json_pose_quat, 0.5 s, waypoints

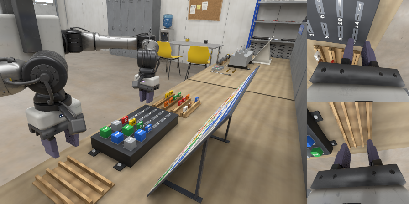R 565 -197 135, 0 0 -100, 0 -100 0, 40. L 501 233 88, 0 0 -100, -100 -1 0, 22. Base. Camera 928 -386 409, -49 77 -41, 84 55 3
{"right": {"position": [0.565, -0.197, 0.135], "rotation": [0.002, -1.000, 0.000, 0.001], "gripper": 0.040}, "left": {"position": [0.501, 0.233, 0.088], "rotation": [0.000, -0.709, 0.705, -0.003], "gripper": 0.022}, "base": [0.000, 0.000, 0.000]}

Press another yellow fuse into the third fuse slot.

{"right": {"position": [0.565, -0.198, 0.134]}, "left": {"position": [0.488, 0.433, 0.081], "rotation": [0.001, -0.709, 0.705, 0.000]}}
